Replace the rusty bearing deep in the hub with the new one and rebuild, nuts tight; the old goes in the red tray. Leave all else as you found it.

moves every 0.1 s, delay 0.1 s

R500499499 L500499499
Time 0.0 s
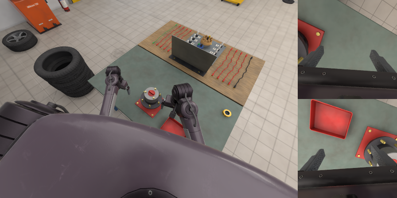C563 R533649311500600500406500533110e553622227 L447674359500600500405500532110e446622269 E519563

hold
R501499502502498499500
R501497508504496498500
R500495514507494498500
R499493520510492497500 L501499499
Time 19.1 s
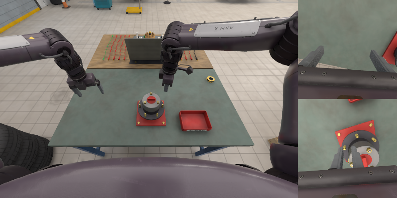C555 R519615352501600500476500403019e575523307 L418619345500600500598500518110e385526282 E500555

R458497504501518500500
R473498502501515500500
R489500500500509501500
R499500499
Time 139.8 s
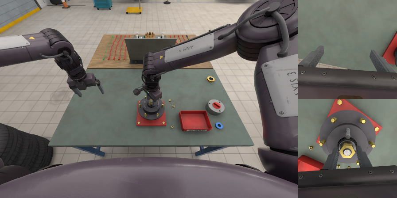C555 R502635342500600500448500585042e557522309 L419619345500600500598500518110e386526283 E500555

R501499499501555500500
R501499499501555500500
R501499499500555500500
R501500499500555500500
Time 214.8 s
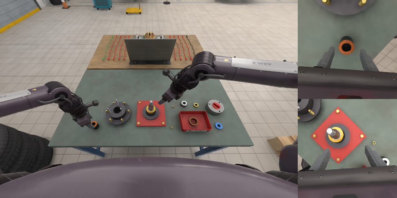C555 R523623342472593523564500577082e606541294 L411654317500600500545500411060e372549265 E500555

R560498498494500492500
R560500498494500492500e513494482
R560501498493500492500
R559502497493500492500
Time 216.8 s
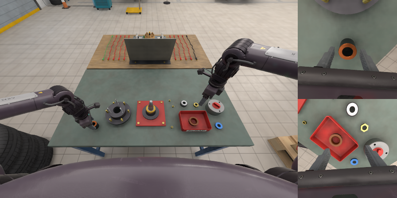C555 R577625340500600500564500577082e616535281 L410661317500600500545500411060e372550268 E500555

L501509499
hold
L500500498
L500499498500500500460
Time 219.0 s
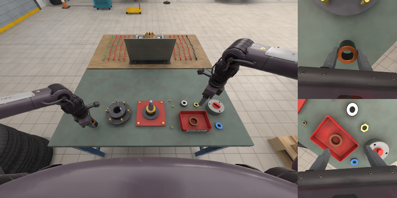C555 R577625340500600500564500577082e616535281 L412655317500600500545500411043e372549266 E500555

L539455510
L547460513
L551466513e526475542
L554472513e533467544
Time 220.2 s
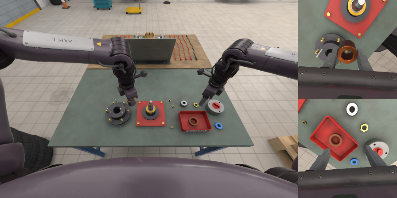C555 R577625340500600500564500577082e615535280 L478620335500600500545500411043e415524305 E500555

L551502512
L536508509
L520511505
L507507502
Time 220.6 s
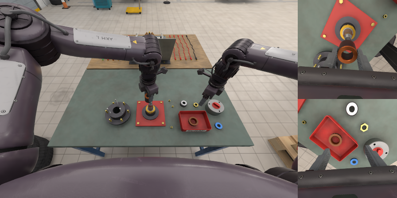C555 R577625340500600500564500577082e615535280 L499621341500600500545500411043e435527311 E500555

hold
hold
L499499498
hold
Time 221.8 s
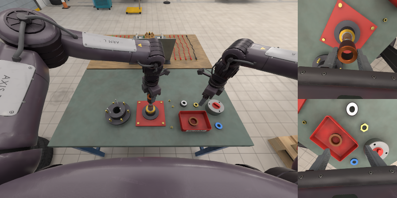C555 R577625340500600500564500577082e615535280 L501624341500600500545500411043e437528311 E500555

L498509499
L498513499
L498516499
L499520499
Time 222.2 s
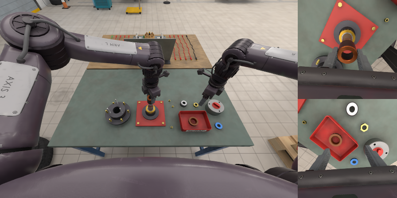C555 R577625340500600500564500577082e615535280 L501628341500600500545500411043e438531312 E500555

L500523498
L499524498
L499523499
L499522499
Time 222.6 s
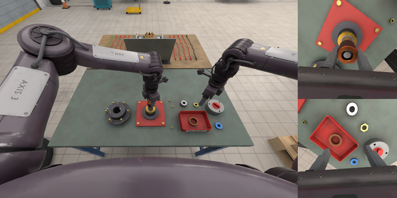C555 R577625340500600500564500577082e615535280 L501638341500600500545500411043e439536313 E500555

L498520499
L499515498
L499510499
hold
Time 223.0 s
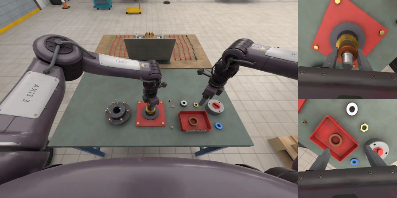C555 R577625340500600500564500577082e615535280 L501647341500600500545500411043e441542314 E500555

hold
hold
L499501499500500500517
L499499499
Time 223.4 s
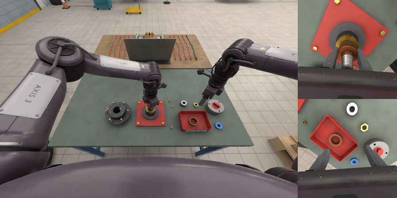C555 R577625340500600500564500577082e615535281 L501648341500600500545500411043e441543314 E500555

R498500499 L499490499
R497499499501499500460 L499478499
R488497499503496502460 L499464498
R477496499504492505460 L498457498500500500470e496475496
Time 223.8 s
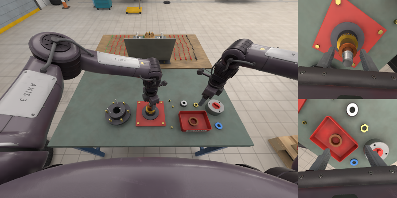C555 R576625340499600501563500577082e615535280 L501642341500600500545500411060e440540314 E500555

R461496499504490506460 L497461498501501499500e493476495
R448497499504489506465 L493471499502503497500
R441499500504490506500 L480481500502505494500
R438500500504491507500 L466487500503507492500
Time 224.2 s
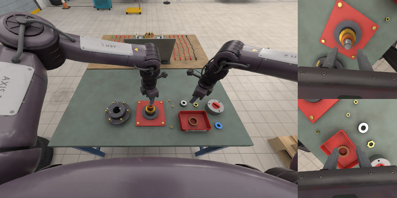C555 R557624340490599506551500586033e613535283 L499627341503600502542500409037e434530312 E500555

R437500499503491506500 L453493498503509491500
R439500499503491506500 L446496497503509491500
R440501498503492506500e474501524 L444500496503508491500
R440502498503492506500e472501524 L444502496503508491500
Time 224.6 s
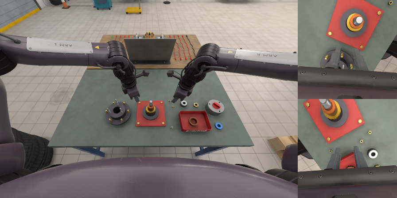C555 R531625340480598508539500592030e605536293 L479624341517598505530500405030e410528304 E500555

R440502498502492506500 L444504497502508491500
R440503499502492507500 L444506497502508491500
R441504499502491507500 L445508497502508491500
R441504499502491507500 L446510497501508491500
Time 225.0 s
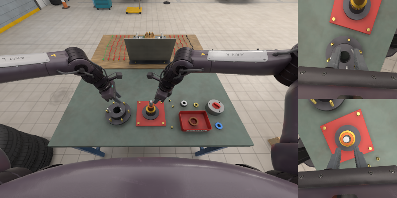C555 R504626340470595508527500596030e592538303 L454626340532595506518500402030e386533287 E500555

R442506498502491507500 L448513497501509491500e480519472
R442507498501491507500 L453515496501509491500e485521478
R444510498501490508500 L466517497501508492500e492517489
R449512497501490508500 L480520498501507493500e498510500
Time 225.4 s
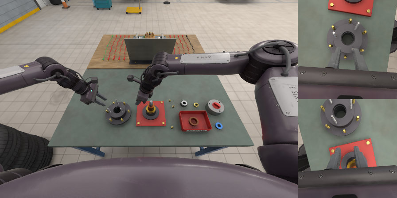C555 R478629340460591505513500599030e576543311 L433632339545589502506500400030e375542272 E500555

R464516497501491508500 L492527498500504496500
R478519498501492507500 L499532499
R492527499 L502529499
R499532499 L502521499
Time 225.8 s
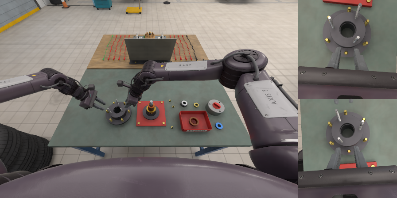C555 R463638339450587500500500600030e565550314 L429645339550587500501499400030e376546273 E500555

R501529499 L501511498
R501521499
R502511498
hold
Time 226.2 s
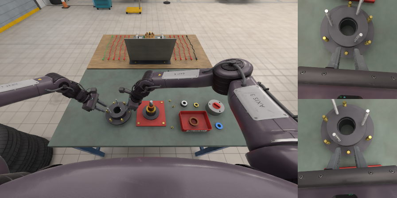C555 R463649339450587500500500600030e562557313 L429650339550587500501500400030e377548275 E500555

hold
hold
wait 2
R501500499
L502498499
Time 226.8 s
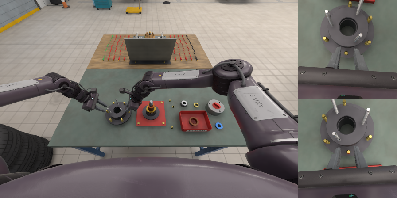C555 R463649339450587500500500600030e562558313 L429650339550587500501500400030e377548275 E500555

hold
hold
hold
R500508500500499501500 L501509500
R499516500 L500519500
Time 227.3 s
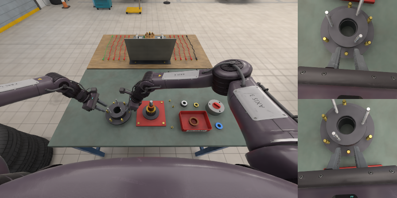C555 R463650339450587500500500600030e562558313 L429649339550587500501500400030e377548275 E500555

R500520500500499500500 L500522499
R501519500 L501519500
R501515499 L501515499501499500500
R501511498 L501511498
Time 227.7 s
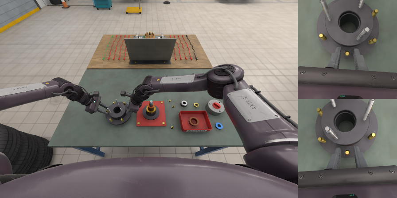C555 R463658340450587499498500600030e560562313 L429658339550587500501499400030e379552279 E500555

R501506499 L500506498
L501501499
hold
R501499499500500500470 L501499499500500500470
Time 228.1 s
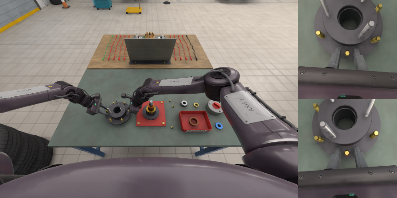C555 R463661340450587499498500600030e558564313 L429662339550587501502500400030e379553279 E500555

L501499499
hold
hold
hold
hold
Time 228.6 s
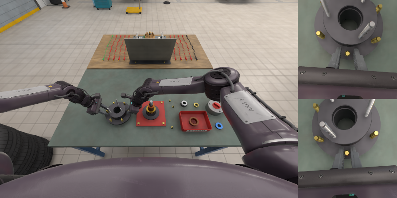C555 R463661340450587499498500600011e558564313 L429662339550586501502500400021e379553279 E500555

hold
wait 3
R502493499 L501493499
R502488499 L501487499
R502480499 L501480499
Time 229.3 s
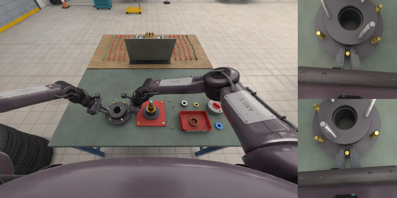C555 R463661339450587499498500600011e559564312 L429661339550586501502500400011e379553279 E500555

R502471499 L501470499
R506460500 L505459500
R512448499 L508447500
R520445501 L516444501
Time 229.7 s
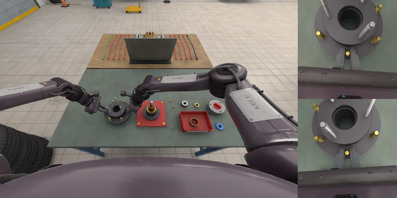C556 R464654338450587498498501600011e563560311 L431654337550587500502499400011e378550274 E500555

R527448502e525468498 L523448502e501483500
R534455502 L530454502
R537457503 L533456503
R540460502 L536460503
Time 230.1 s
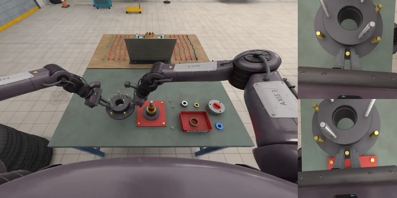C556 R474636338450587499498501600011e574548311 L440636338549587500502499400011e377544273 E500555

R542462501 L538462502
R544465501 L540465502
R545467501 L541467502
R547470502 L543470502
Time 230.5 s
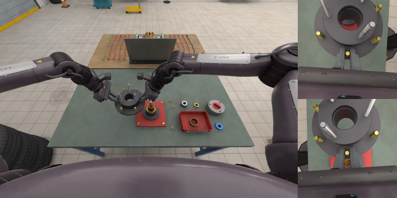C556 R490624339450587499498501600011e589541304 L457624338549587500502499400011e380541278 E500555

R547473502 L543473502e520489523
R546479502 L542478501e522490523
R542484501 L538483501
R533490501 L529489501
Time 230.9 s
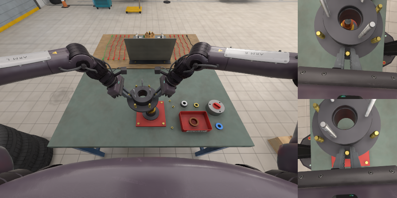C556 R509617340450587498498501600011e602538295 L475618339549587500502499400011e387537288 E500555

R522496501e508497492 L518496501
R511505501e501500499 L507505501
R503512500e498504503 L499512501
R500516500 L496516500
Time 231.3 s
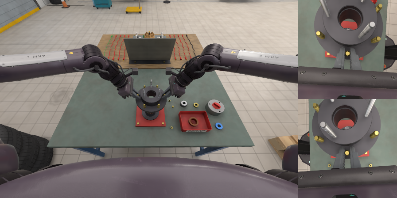C556 R518621340450587499498500600011e606538290 L485621339549587500502499400011e392539294 E500555

R501516500 L497515500
R502511500 L498510500
R503504500 L499503500
R502496500 L499495500
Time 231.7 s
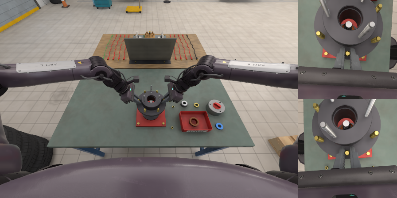C556 R518631340450587498498501600011e606542292 L485632339549587500502499400011e394543295 E500555

L498490500
hold
L498488501
R502490501 L498490501
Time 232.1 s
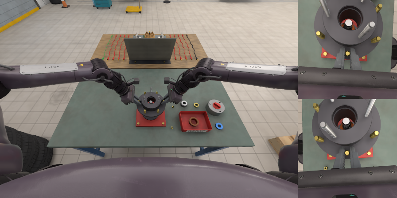C556 R518633340450587498498501600011e605543292 L485633339549587500501499400011e394544296 E500555

R501498502 L497497502
R500506502 L497505503
R501511502 L497510502
R501510501 L498510502
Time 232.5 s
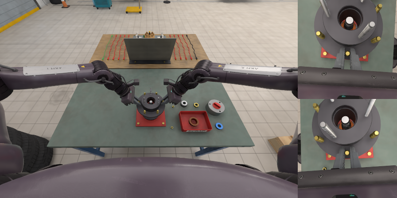C556 R518637340450587499498501600011e604545294 L484637340549587500501499400011e395546296 E500555

R502506500 L498505501
R502501500 L498500500
R502495500 L498494500
hold
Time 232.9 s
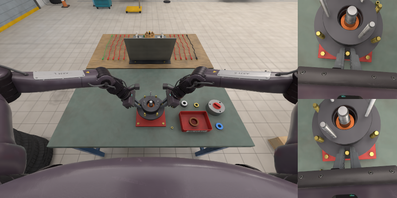C556 R518645340450587499498501600011e603549294 L484645339549587500501499400011e396550297 E500555

hold
R501491501 L498491501
R501493501 L497493501
R501495501 L497495501
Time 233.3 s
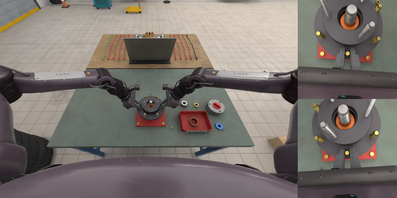C556 R518645341450587499498500600011e603549295 L484645340549587500501499400011e396550298 E500555

R501497501 L498496501
R501498501 L498498501
R501498500 L498498501
R501497500
